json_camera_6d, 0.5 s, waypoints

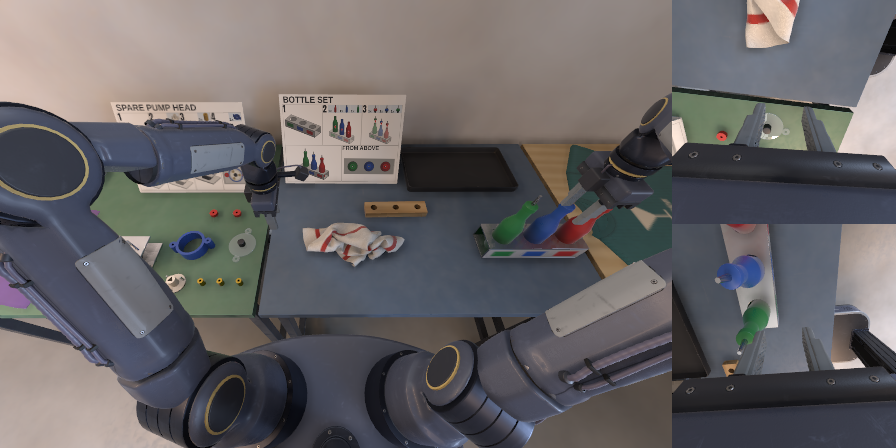R 528 -31 583, 0 57 82, 0 82 -57, 42. L -159 -18 680, 0 58 82, 5 82 -58, 42. Base. Head 0 55. Camera 733, 0 -57 -82
{"right": {"position": [0.528, -0.031, 0.583], "rotation": [1.000, -0.003, 0.001, 0.003, 0.819, -0.574], "gripper": 0.042}, "left": {"position": [-0.159, -0.018, 0.680], "rotation": [0.999, -0.038, 0.027, 0.046, 0.815, -0.577], "gripper": 0.042}, "base": [0.000, 0.000, 0.000], "head": [-0.001, 0.961]}

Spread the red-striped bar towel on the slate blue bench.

{"right": {"position": [0.528, -0.031, 0.583], "rotation": [1.000, -0.003, 0.001, 0.003, 0.819, -0.574], "gripper": 0.042}, "left": {"position": [-0.092, -0.005, 0.815], "rotation": [0.996, -0.072, 0.049, 0.087, 0.819, -0.567], "gripper": 0.042}, "base": [0.000, 0.000, 0.000], "head": [0.001, 0.960]}
